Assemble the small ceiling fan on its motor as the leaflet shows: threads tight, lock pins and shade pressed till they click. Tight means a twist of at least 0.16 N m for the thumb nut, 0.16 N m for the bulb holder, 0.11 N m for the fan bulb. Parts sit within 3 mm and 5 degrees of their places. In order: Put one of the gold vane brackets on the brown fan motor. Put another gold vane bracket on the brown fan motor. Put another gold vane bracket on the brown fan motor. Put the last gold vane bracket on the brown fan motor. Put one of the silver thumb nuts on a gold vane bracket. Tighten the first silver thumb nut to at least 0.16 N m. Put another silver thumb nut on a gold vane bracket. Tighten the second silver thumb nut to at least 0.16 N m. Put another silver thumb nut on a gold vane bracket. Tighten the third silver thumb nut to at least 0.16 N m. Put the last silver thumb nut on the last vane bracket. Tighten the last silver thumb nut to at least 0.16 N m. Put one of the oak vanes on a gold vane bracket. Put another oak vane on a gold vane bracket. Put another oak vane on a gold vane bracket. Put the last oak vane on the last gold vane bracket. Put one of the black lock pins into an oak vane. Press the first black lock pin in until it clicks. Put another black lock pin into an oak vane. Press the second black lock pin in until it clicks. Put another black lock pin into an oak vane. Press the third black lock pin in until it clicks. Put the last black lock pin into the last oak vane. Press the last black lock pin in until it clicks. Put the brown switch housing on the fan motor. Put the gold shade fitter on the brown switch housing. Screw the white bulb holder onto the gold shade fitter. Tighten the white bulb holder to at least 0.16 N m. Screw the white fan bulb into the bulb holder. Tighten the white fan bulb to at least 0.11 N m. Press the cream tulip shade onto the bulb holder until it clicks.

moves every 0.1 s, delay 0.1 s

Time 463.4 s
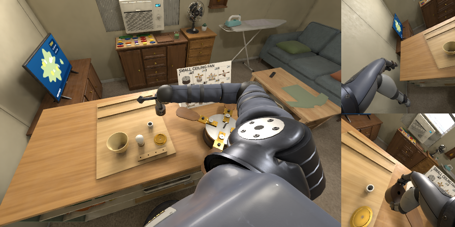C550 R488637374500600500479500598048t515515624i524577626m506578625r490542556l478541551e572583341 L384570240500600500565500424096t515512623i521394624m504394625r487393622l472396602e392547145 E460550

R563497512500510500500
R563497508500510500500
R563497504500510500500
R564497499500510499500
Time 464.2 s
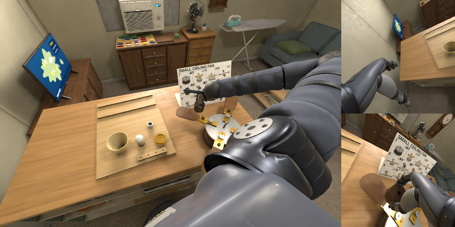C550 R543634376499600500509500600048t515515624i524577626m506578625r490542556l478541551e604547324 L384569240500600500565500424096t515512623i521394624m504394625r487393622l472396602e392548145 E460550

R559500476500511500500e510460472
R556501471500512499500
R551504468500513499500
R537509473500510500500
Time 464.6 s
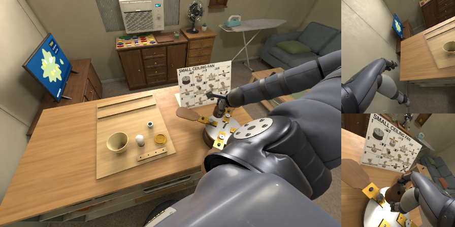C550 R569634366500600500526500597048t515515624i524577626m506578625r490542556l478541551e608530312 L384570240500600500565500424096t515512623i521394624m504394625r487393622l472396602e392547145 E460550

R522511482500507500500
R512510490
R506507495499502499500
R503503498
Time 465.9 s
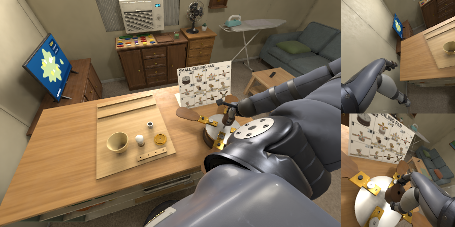C550 R578639358499600500535500594048t515515624i524577626m506578625r490542556l478541551e610527309 L384570240500600500565500424096t515512623i521394624m504394625r487393622l472396602e392547145 E460550

R500505500
R500506500
hold
hold
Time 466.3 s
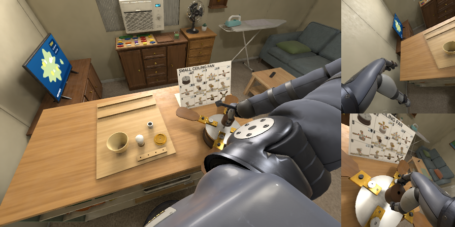C550 R578641358499600500535500594048t515515624i524577626m506578625r490542556l478541551e610529310 L384570240500600500565500424096t515512623i521394624m504394625r487393622l472396602e392547145 E460550

hold
hold
hold
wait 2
R500510499
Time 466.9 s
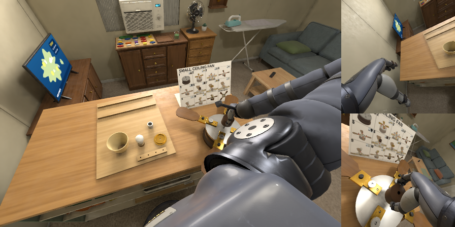C550 R577641358499600500535500594048t515515624i524577626m506578625r490542556l478541551e610529310 L384570240500600500565500424096t515512623i521394624m504394625r487393622l472396602e392547145 E460550

R500520499
R500525500
R501528499
R500522500
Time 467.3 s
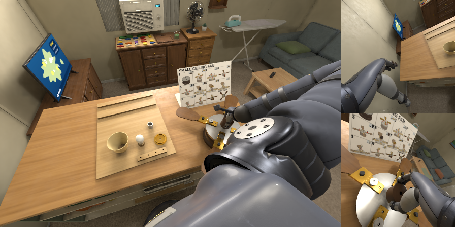C550 R578649358499600500535500594047t516516624i524576625m506579625r490542556l478541551e609534313 L384570240500600500565500424096t515512623i521394624m504394625r487393622l472396602e392547145 E460550

R500515499t500513499i499494499m500493499r500501500
R501507498t500504500i500498500m500498500
Rt500499500i500501500m500501500r500499500
R500501499t500498500i500502500m500502500r500499500
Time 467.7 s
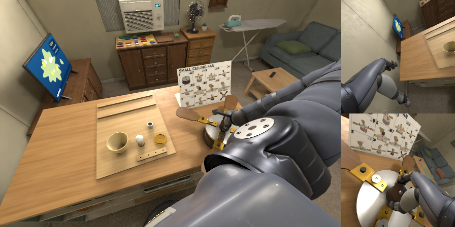C550 R577654358499600500535500594048t516515624i524577626m506579626r490543556l478541551e608539316 L384570240500600500565500424096t515512623i521394624m504394625r487393622l472396602e392547145 E460550

Rt500497500i500503500m500503500
Rt500496500i500504500m500504500
Rt499493500i499509500m500507500r500500503l500499501
Ri499507500m500505500r500499504l501498505
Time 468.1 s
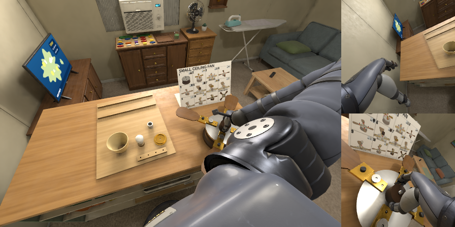C550 R577654358499600500535500594056t516511624i524581626m506584626r490542556l478541551e608539317 L384570240500600500565500424096t515512623i521394624m504394625r487393622l472396602e392547145 E460550

Rr500499507l500499504
Rl500499503
Rr500500504l500501503
Rr500500502l500500503
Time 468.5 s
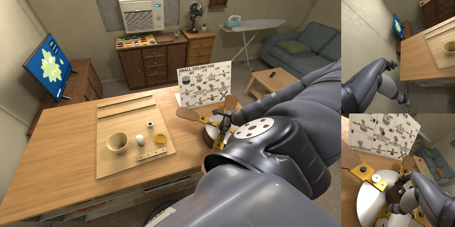C550 R578654358499600500535500594066t515506624i523587626m506588626r490541563l478539555e608539317 L384570240500600500565500424096t515512623i521394624m504394625r487393622l472396602e392547145 E460550

Rr500500502
Rl500500502
Rl501500501
R500498500t500496500i500505500m500504500l501500501
R500485500500499500500t500493500i500508500m500507500
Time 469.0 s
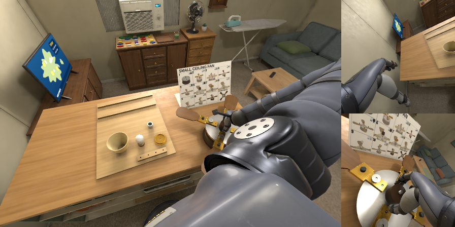C550 R578654358499600500535500594066t515506624i523587626m506588626r490541566l478540559e608539317 L384570240500600500565500424096t515512623i521394624m504394625r487393622l472396602e392547145 E460550

R498473501500495500500
R492475504500483500500t500496500
R486485506500470500500
R482494505500463500500
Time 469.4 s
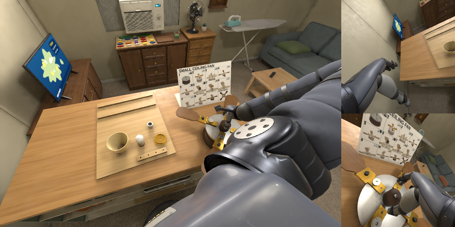C550 R575645359500600500518500598080t515499624i523595626m506594626r490541566l479540559e609532312 L384570240500600500565500424096t515512623i521394624m504394625r487393622l472396602e392547145 E460550

R480499501500462500500
R478502498500462500500
R476504495500462501500
R475504492500462501500
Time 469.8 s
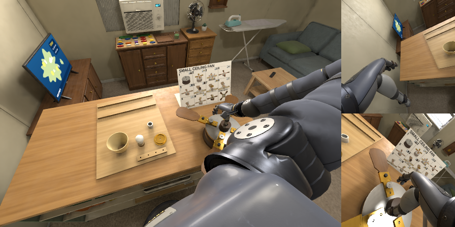C550 R566644359500600500462500592081t515499624i523595626m506594626r490541566l479540559e610529309 L384570240500600500565500424096t515512623i521394624m504394625r487393622l472396602e392547145 E460550

R475504492500462500500
R476505495500463500500
R477506498500463501500
R478506499500462501500
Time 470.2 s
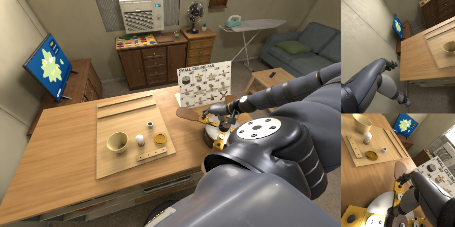C550 R555646356500600500418500557081t515499624i523595626m506594626r490541566l479540559e611535310 L384570240500600500565500424096t515512623i521394624m504394625r487393622l472396602e392547145 E460550

R478506499500462500500
R478507498500463500500
R477507498499463500500
R477507499499462500500
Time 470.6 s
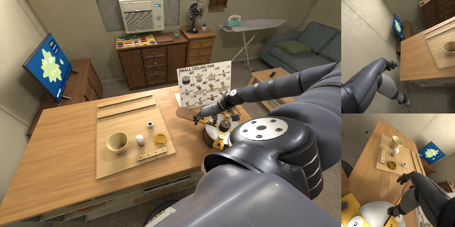C550 R546648355500600500400500504081t515499624i523595626m506594626r490541566l479540559e609544316 L384570240500600500565500424096t515512623i521394624m504394625r487393622l472396602e392547145 E460550

R478508498500462500500
R478508499500463500500
R478507499500463500500
R478508498500463500500
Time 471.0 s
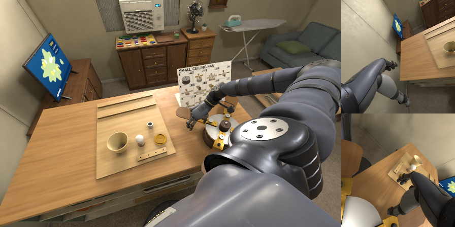C550 R536651355500600500414500449081t515499624i523595626m506594626r490541566l479540559e602554327 L384570240500600500565500424096t515512623i521394624m504394625r487393622l472396602e392547145 E460550

R478508498500462499500
R477508498500462499500e467521524
R477508499500463500500
R478508499500463500500
